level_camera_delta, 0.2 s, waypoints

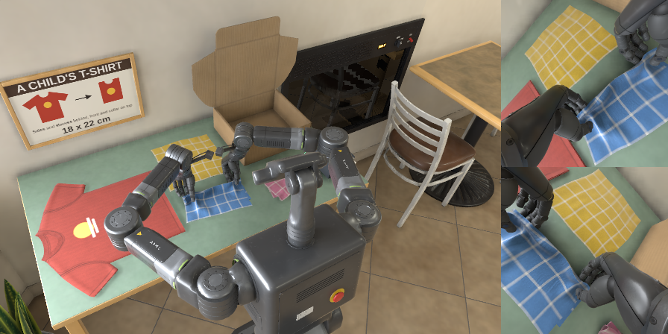R -14 1131 1045, 22 90 -37, -61 42 67, 16, tips 15 31 124, 21 62 125, 4 63 125, -13 63 122, -27 65 109. L -163 1129 960, 21 90 -38, 26 -43 -87, 16, tips 15 -31 124, 21 -62 126, 4 -63 125, -13 -63 122, -28 -65 109. Base. Camera 1157, 3 71 70, 100 -4 0

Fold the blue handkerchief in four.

R497499504500500500502t500499500i500502500m500501500r500502500l500502500 L497499504500500500502t500500500i500498500m500500500r500498500l500499500 B500500500
